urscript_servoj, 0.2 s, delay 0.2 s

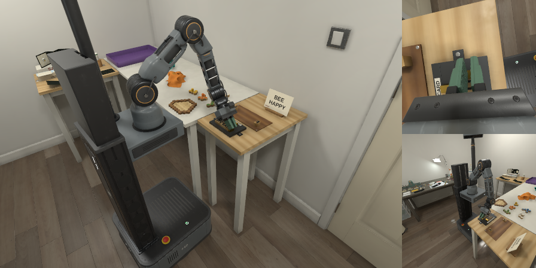R joints 14 43 122 -82 41 -23, 398 -213 46, -6 -66 -75, -100 10 -1, 10. Torso joints 513. Base. Camera -315 -841 702, 50 63 -59, 75 -66 -5
servoj([0.2514, 0.7506, 2.1277, -1.4277, 0.7206, -0.3931])
rq_move(228)
set_torso([0.513])
set_base([0.000, 0.000, 0.0000])

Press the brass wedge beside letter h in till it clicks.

servoj([0.2426, 0.7112, 2.1177, -1.3531, 0.7215, -0.4772])
